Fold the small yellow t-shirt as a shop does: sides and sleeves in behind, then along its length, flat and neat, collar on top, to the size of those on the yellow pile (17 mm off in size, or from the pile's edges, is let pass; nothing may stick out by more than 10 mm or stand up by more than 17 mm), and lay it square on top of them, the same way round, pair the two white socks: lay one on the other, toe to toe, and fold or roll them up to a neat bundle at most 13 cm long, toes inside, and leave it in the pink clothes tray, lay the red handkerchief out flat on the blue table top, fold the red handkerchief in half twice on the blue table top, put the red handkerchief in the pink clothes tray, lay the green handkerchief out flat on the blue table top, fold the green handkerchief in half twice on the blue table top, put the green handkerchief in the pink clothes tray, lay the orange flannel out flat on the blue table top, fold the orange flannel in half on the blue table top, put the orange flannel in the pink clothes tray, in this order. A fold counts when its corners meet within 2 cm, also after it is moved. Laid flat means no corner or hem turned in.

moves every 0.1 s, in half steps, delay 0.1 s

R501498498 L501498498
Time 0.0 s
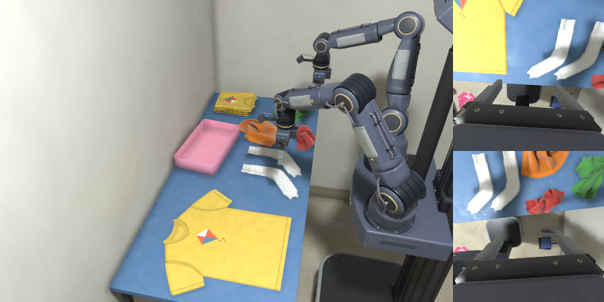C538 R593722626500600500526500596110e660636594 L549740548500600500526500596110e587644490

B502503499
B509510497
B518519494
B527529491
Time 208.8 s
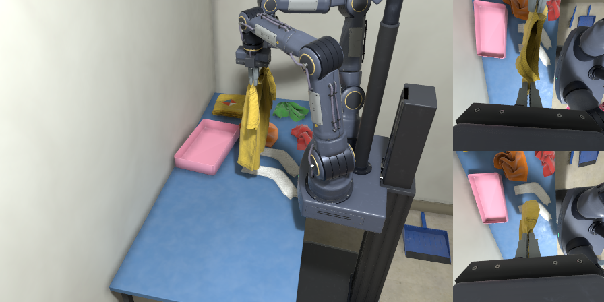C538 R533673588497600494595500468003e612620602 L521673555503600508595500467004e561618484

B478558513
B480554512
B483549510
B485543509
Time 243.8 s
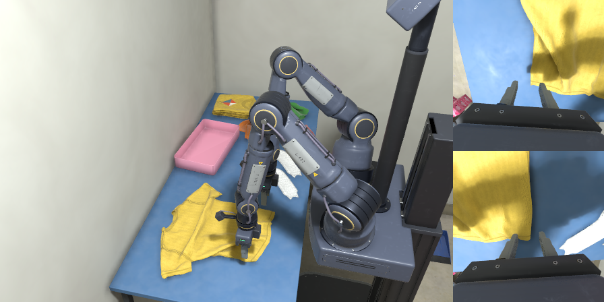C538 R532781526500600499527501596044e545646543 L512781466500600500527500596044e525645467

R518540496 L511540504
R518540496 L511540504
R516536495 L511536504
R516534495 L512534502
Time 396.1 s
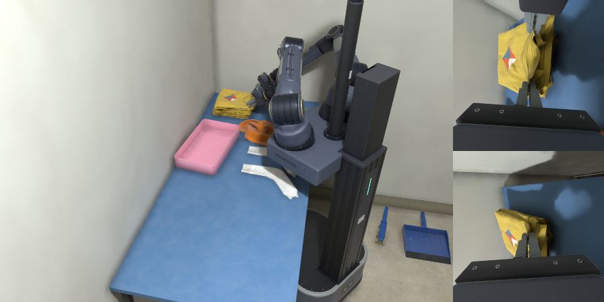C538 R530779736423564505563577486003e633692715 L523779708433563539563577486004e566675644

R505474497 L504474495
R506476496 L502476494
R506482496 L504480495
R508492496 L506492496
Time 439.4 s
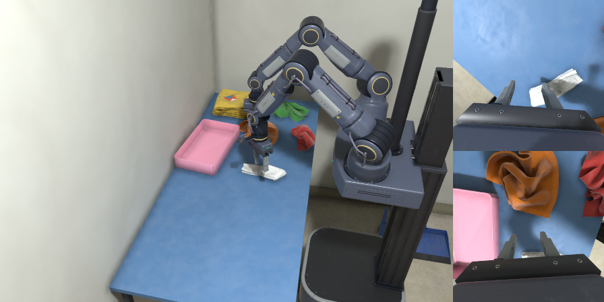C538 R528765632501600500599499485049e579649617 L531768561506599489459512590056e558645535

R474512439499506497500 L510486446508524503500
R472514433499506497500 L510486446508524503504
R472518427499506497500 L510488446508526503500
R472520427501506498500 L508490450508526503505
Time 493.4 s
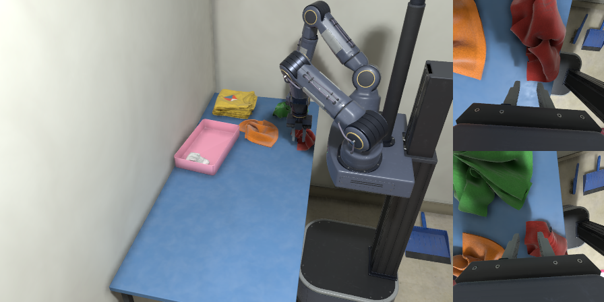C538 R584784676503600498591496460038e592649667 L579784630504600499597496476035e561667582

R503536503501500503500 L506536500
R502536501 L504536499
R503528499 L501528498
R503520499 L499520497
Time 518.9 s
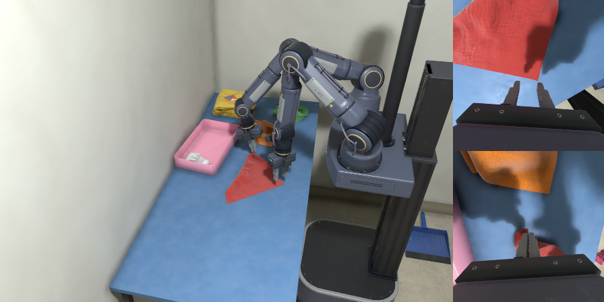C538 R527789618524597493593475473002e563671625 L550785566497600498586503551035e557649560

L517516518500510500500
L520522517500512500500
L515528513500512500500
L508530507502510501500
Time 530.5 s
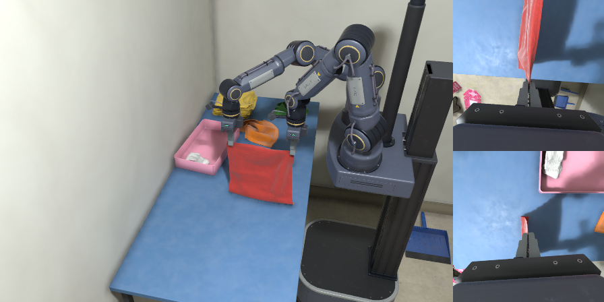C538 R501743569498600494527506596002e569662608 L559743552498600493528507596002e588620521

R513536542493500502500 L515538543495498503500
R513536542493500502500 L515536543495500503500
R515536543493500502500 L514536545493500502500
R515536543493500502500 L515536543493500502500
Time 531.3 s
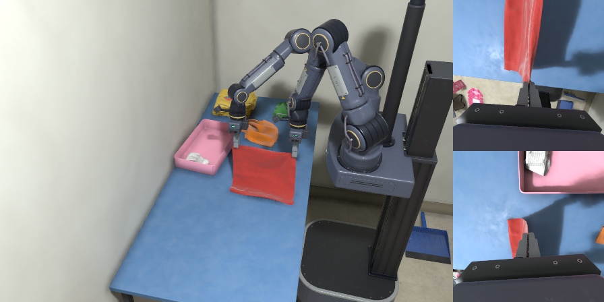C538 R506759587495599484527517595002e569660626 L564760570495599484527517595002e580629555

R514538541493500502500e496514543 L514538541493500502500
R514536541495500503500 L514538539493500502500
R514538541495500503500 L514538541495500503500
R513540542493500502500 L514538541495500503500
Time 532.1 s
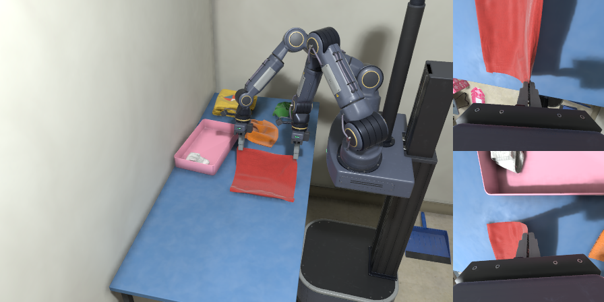C538 R511777605493596475527526593002e568667643 L569777588493596474526527593002e583646582

R514538541497500501500 L513538538496500501500
R513538538497500501500 L513540538497500501500
R512538540496500501500 L514540541497500501500
R513538538 L514538541
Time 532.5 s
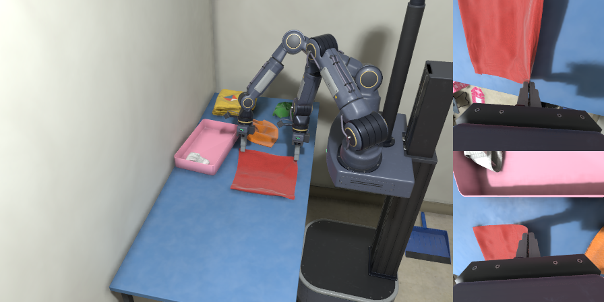C538 R514785613492596472526529592002e568672651 L572786596492596471526530592002e585655591

R511536537 L513538538
R510534533499500502500 L511534531
R510526527 L509526524
R508518520 L507518517
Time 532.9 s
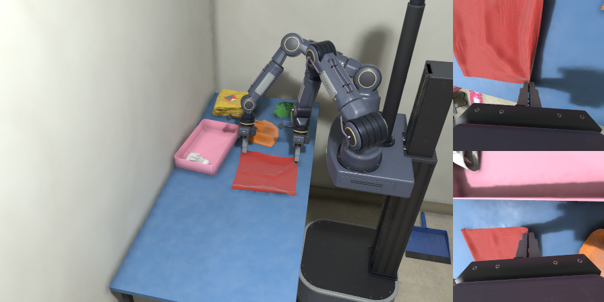C538 R516793621492595471526530592002e569677657 L574793604492595471526530592002e586663596

R504508508 L506508508
hold
R501498498
L501498498
hold
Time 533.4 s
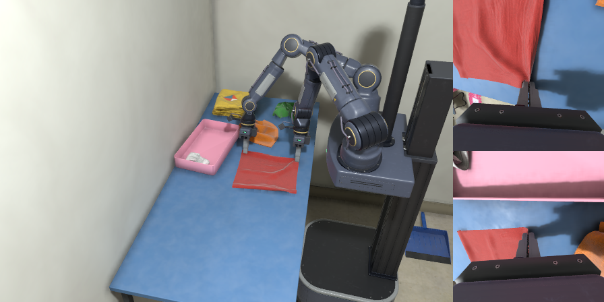C538 R516794622492595471526530592002e569678657 L574794605492596471526530592002e587664597

hold
R499498496
R497498495 L499500496
R499498496
hold
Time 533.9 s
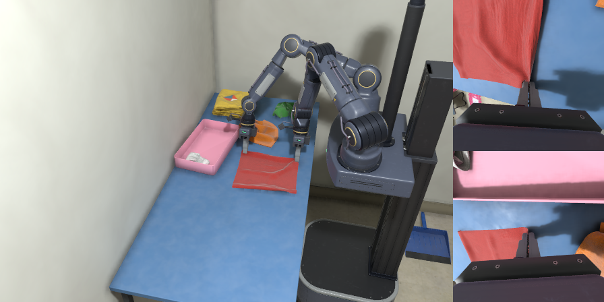C538 R516794622492595471526530592002e569678657 L574794605492596472526530592002e586664597

L503498499
hold
R499494496 L501494496
R499484491 L499484491
R498472482502500501500 L497472484
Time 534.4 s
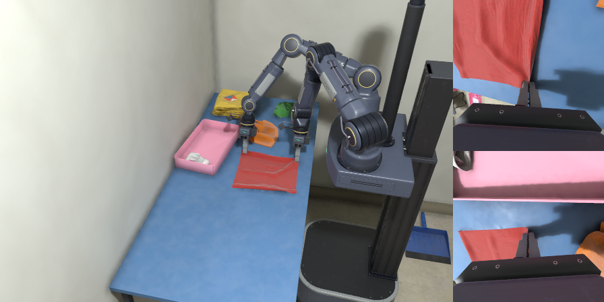C538 R516793621492595471526530592002e569677656 L574793604492596472526530592002e586663596

R496458473 L496458475
R494450466503500499500 L494448468502500501500
R491446463 L491442463
R490444461 L490440461
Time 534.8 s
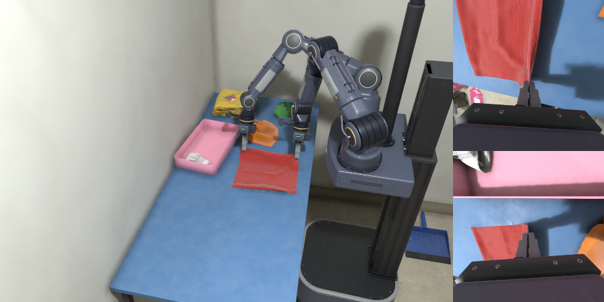C538 R514783615492596473527528592002e569670651 L572783599492596473526528592002e586653590

R491442459502500501500 L491440459500498500500
R491442457 L491442457
R489442456 L489444456503500499500
R488444456501500498500 L489444456
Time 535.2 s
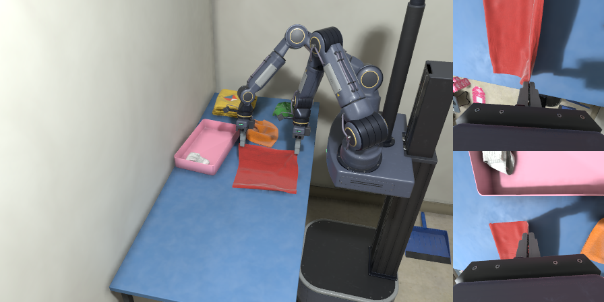C538 R512771606492596474527527592002e571662645 L570771590492596474526527593002e585641579

R488444454 L490444454
R489444452502500501500 L490446454e494456437
R491446453e505482474 L489446452500500500500
R489446452 L489448452
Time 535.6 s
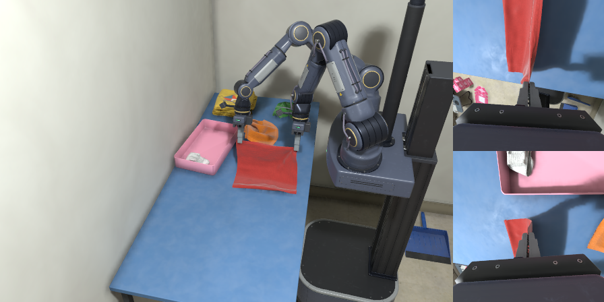C538 R509759597493597475527526593002e572657638 L567759580493596475526526593002e585631564

R487448451 L489448450500500500500
R488448449503500499500 L488450449
R488452449 L488452447
R488454449 L488454447500500500500
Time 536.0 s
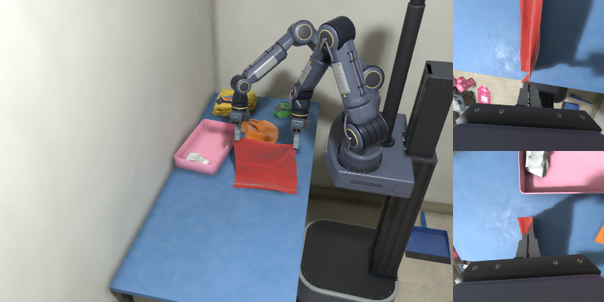C538 R506749586493597476527525593002e572655631 L564748570493597475526526593002e587624549

R488458449 L488456449
R487458445 L488458447
R487458445 L487460445
R486460442 L488460443
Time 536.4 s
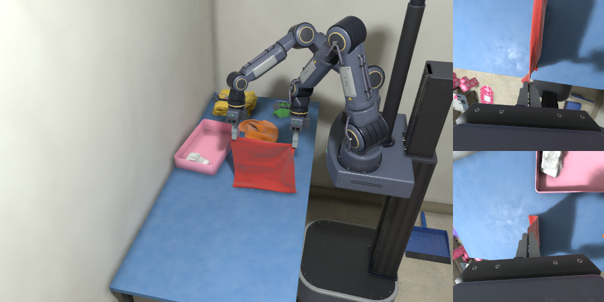C538 R502739573493597476527524593002e572655623 L561739557493597476527525593002e590620533

R486462442 L488460443
R486462441 L486462441
R484462440 L485464438
R484466442 L486466442
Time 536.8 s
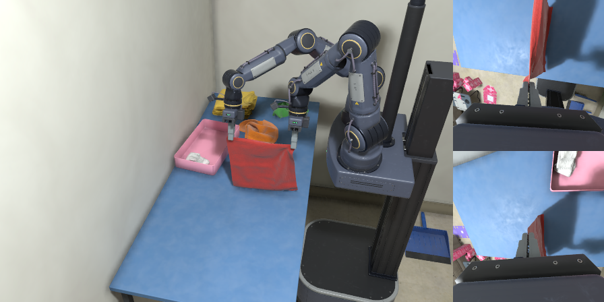C538 R499732562493597477527524593002e570658613 L558732546493597476527525593002e596619517

R485468444 L485468444
R489474452 L489474452
R491480463 L493480464
R495488477 L497486478
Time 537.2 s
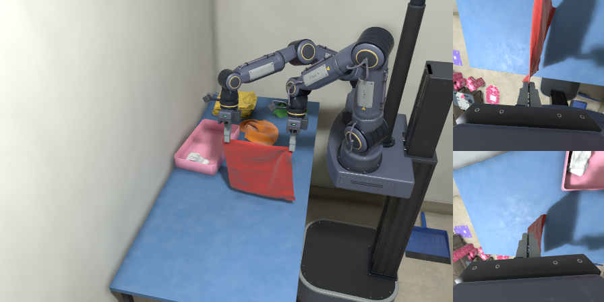C538 R496727551493597477527524593002e569664603 L555726535493597476527525593002e601619506

hold
hold
hold
hold
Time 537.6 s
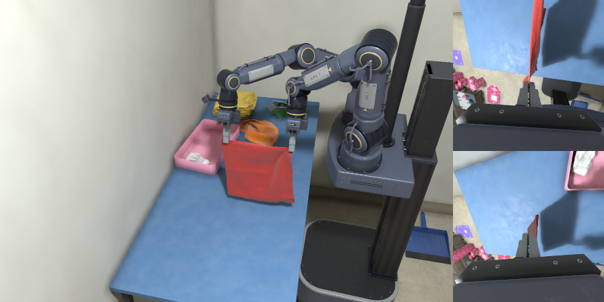C538 R496726550493597476527525593002e569665602 L554726534493597475526526593002e602620505

hold
R503498503
R505498504 L505498504
hold
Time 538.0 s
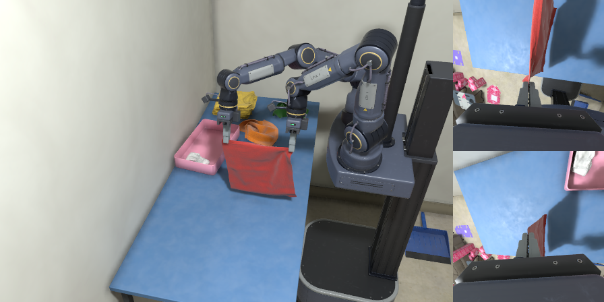C538 R496726551493597476527525593002e569665602 L554726534493597475526526593002e602620505

R503498503
hold
hold
hold
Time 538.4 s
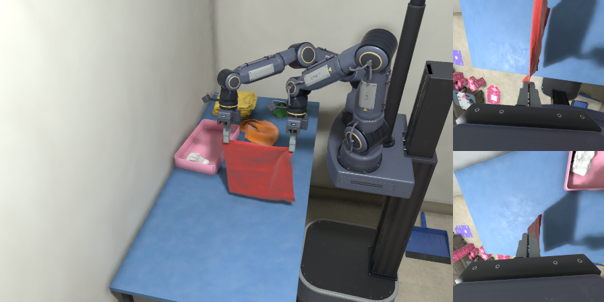C538 R496726551493597476527525593002e569665602 L555726534493597475526526593002e602620505

hold
hold
hold
hold
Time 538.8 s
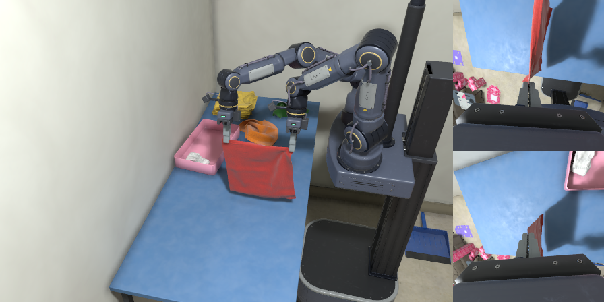C538 R496726551493597476527525593002e569665602 L555726534493597475526526593002e602620505

hold
hold
hold
hold
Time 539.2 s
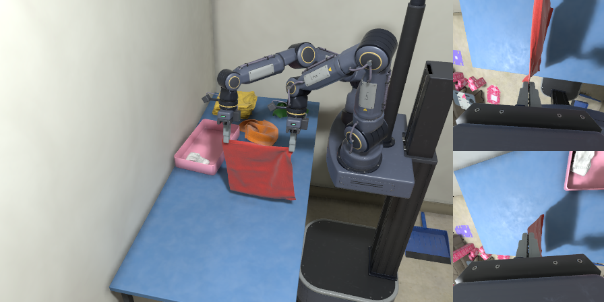C538 R496726551493597476527525593002e569665602 L555726534493597475526526593002e602620505

hold
hold
hold
hold
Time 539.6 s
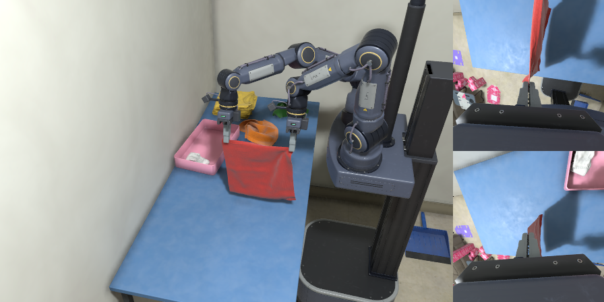C538 R496726551493597476527525593002e569665602 L555726534493597475526526593002e602620505

hold
hold
hold
hold
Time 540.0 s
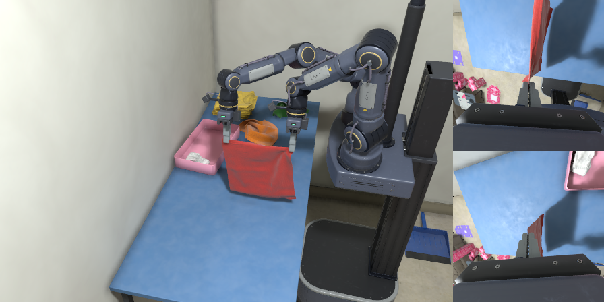C538 R496726551493597476527525593002e569665602 L555726534493597475526526593002e602620505

hold
hold
hold
hold
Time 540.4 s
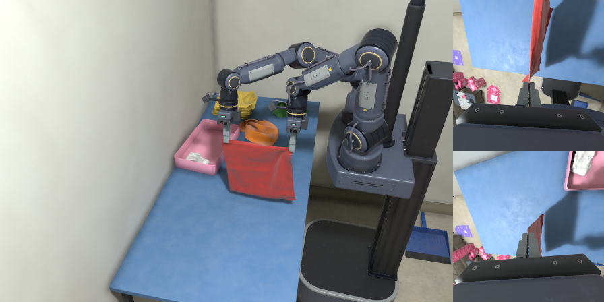C538 R496726551493597476527525593002e569665602 L555726534493597475526526593002e602620505

hold
hold
hold
hold
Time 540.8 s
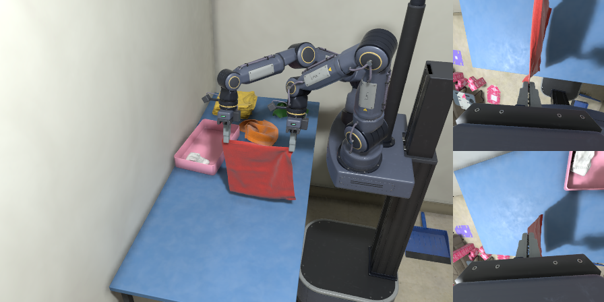C538 R496726551493597476527525593002e569665602 L555726534493597475526526593002e602620505

hold
R503498503 L503498503
R506496515 L506498513503500499500
R509496528502500501500 L510498527
R514494545504500499500 L514496545504500499500
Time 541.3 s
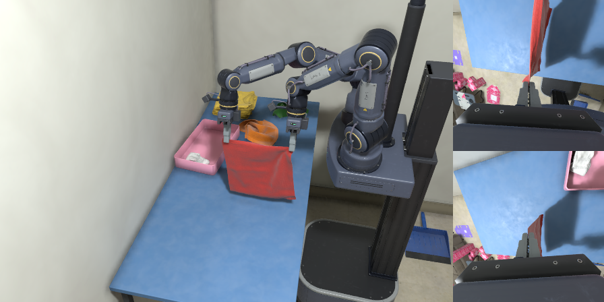C538 R496726552493597477527524593002e569662605 L555725536493597477527524593002e601619506

R518492559505500497500 L518494559505500497500
R521490570507500498500 L521492570507500498500
R523492575507500498500 L521494575507498498500
R525494576507500498500 L521494575509498499500
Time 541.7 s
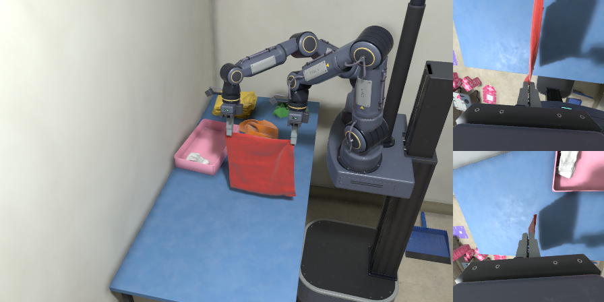C538 R500725565494598481527520594002e573654614 L558724549494598480527521594002e599619512

R523494575507500498500 L521494575509500499500
R523494575507500498500 L523494577509500499500
R523494575507500498500e516476546 L523496575508500496500
R524496578507498498500 L523498575508500496500
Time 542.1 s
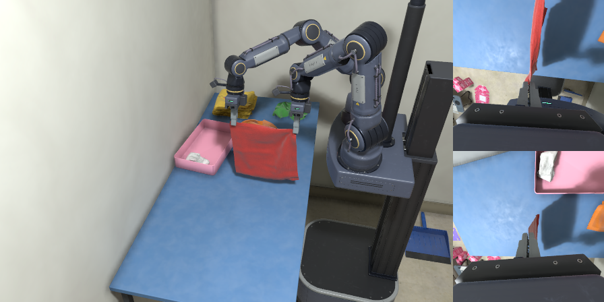C538 R504724581496599486528515595002e577647623 L563724564496599486526515595002e596618520

R523496577507498498500 L521498575509500499500
R523496575507500498500 L521498575509500499500
R524498573507500498500 L523498575507500498500
R523500575507500498500 L523498575504500499500
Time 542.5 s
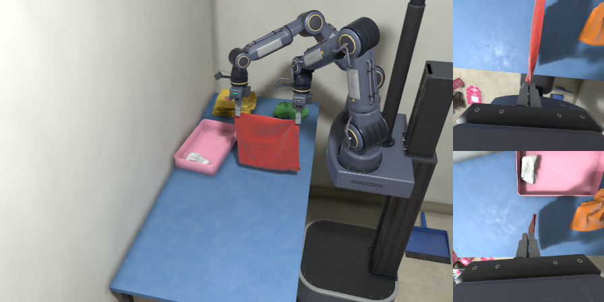C538 R509723597497599490527510596002e582643632 L567723580498600491527509596002e594618530

R523498575505500497500 L523498575504500499500
R524498573504500499500 L522498573505500497500
R523498575504500499500 L522498573507500498500
R523498575505500497500 L523498575
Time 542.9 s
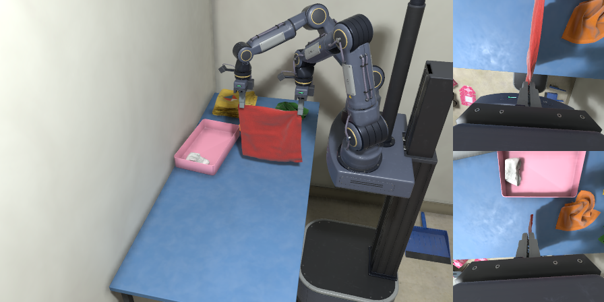C538 R514724613498600494527507596002e587639639 L571723596499600494527506596002e593620540

R524498573505500497500 L521500575504500499500e505510554
R524500572504500499500 L522500573504500499500
R522498573504500499500 L522498573506500500500
R521498568505500497500 L521498568507500498500
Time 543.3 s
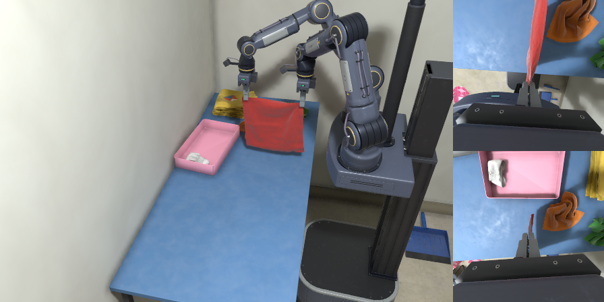C538 R518724629499600497527504596002e592637646 L576723612499600497527503596002e594623552

R519498561505500497500 L517498561
R516498547504500499500 L516498547504500499500
R512498534 L512498534
R508498515503500499500 L508500515
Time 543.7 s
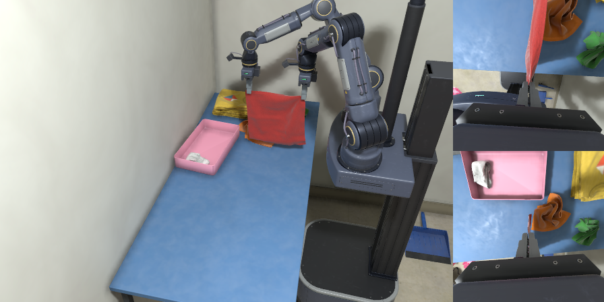C538 R522723641500600499528501596002e595636649 L579723624500600500527500596002e595625559

L503500503
hold
hold
hold
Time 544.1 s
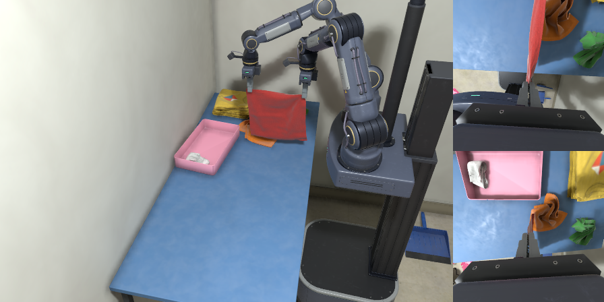C538 R522723643500600500528500596002e595636649 L580723626500600500527500596002e595625559

hold
R499500496 L501498496
R500500494 L500498494
hold
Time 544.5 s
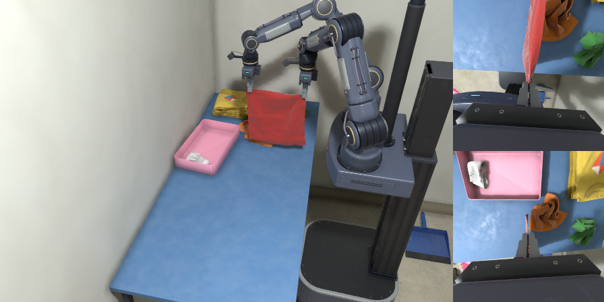C538 R522724642500600500528500596002e595636649 L580723626500600500527500596002e595625559

hold
hold
hold
B500504500
